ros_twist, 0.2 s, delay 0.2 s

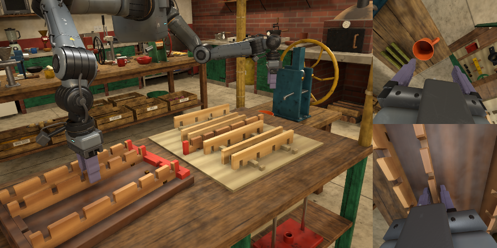R 50 -770 54, 0 1 -100, 81 -58 0, 28. L 607 118 68, 0 0 -100, 0 -100 0, 94. Base. Camera 423 -1372 435, -17 92 -36, 99 16 -6

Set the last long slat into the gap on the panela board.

right_twist: {linear: {x: 0.130, y: 0.125, z: 0.096}, angular: {x: -0.02, y: -0.01, z: -0.17}}
right_gripper: {position: 0.028}
left_twist: {linear: {x: 0.000, y: 0.000, z: 0.000}, angular: {x: 0.00, y: 0.00, z: 0.00}}
left_gripper: {position: 0.094}
cmd_vel: {linear: {x: 0.000, y: 0.000}, angular: {z: 0.00}}
